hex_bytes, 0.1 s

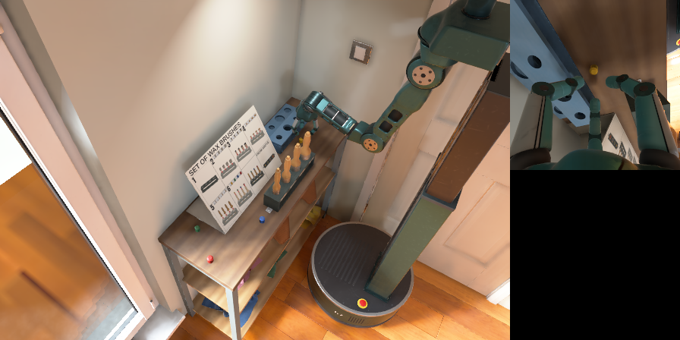R 218 1150 1188, -6 100 4, 3 4 -100, 39, tips 0 -28 153, 24 14 152, -24 14 153. Base. Camera 1233, 1 77 64, 100 -1 0

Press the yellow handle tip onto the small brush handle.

8027EE85C8067F6844BB6800800800800800800800800800800800800
